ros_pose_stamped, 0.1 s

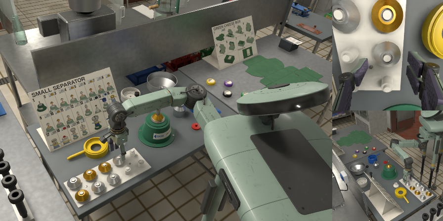R 517 418 74, 0 0 -100, 92 38 0, 66. Base. Camera -403 522 1130, 72 -25 -65, -26 -96 8
pose: {position: {x: 0.5168, y: 0.4183, z: 0.0743}, orientation: {x: 0.555, y: 0.832, z: 0.000, w: 0.000}}
gripper: {position: 0.0655}
base: {forward: 0.0000, left: 0.0000, turn_left: 0.000}

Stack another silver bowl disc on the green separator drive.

pose: {position: {x: 0.5165, y: 0.4179, z: 0.0688}, orientation: {x: 0.554, y: 0.832, z: 0.001, w: 0.000}}
base: {forward: -0.0001, left: 0.0000, turn_left: 0.000}
